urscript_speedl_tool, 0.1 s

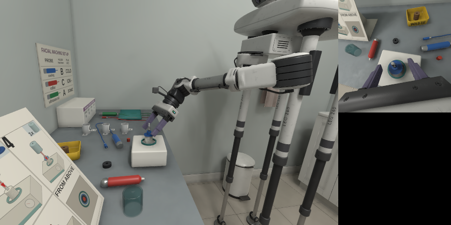R -64 242 615, -57 74 -36, -54 -1 84, 70. Base. Camera 367, 1 26 96, 100 -5 0

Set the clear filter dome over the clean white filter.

speedl(in_tool([0.060, 0.001, -0.103, 0.00, 0.00, 0.00]), a=5)
rq_move(93)
set_base([0.000, 0.000, 0.00])
